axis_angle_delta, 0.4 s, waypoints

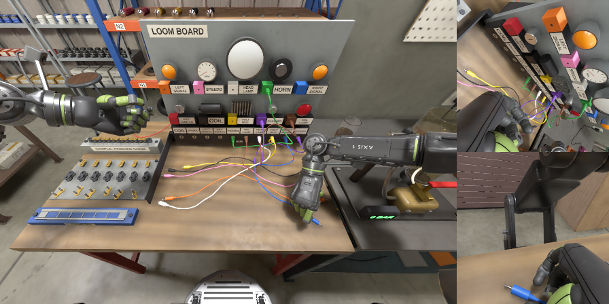R 312 -263 19, -24 -30 -92, -77 64 0, 11, tips 18 29 106, 17 65 108, 6 43 74, -10 40 67, -21 39 59. L 438 178 328, 7 -99 9, -60 3 80, 11, tips 18 -28 106, 17 -65 108, 7 -44 74, -10 -40 66, -22 -39 59. Base. Head 0 47. Camera 102 1 537, 68 0 -73, 0 -100 0

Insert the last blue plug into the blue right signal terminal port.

right position: -1.2 -0.7 -0.8; rotation: 0.01 0.07 -1.00 0.5; thumb: 0.0 0.0 0.0; index: 0.0 0.0 0.0; middle: 0.0 0.0 0.1; ring: 0.0 0.0 0.0; little: 0.0 0.0 -0.1
left position: 0.0 0.0 0.0; gripper: 1.1; thumb: 0.0 0.0 0.0; index: 0.0 0.0 0.0; middle: 0.0 0.0 0.0; ring: 0.0 0.0 0.0; little: 0.0 0.0 0.0
base: 0.0 0.0 0.0
head: 0.1 0.0
